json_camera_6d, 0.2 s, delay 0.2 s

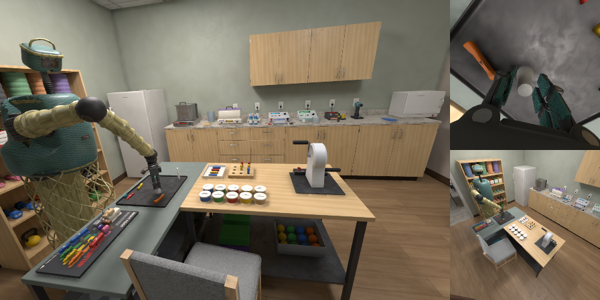R -490 249 1353, 6 94 33, -40 -28 87, 43. Base. Camera 712, -6 -94 -33
{"arm": {"position": [-0.490, 0.249, 1.353], "rotation": [-0.915, 0.184, -0.358, -0.398, -0.279, 0.874], "gripper": 0.043}, "base": [0.000, 0.000, 0.000]}

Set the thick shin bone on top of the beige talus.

{"arm": {"position": [-0.490, 0.249, 1.353], "rotation": [-0.915, 0.184, -0.358, -0.398, -0.280, 0.874], "gripper": 0.011}, "base": [0.000, 0.000, 0.000]}
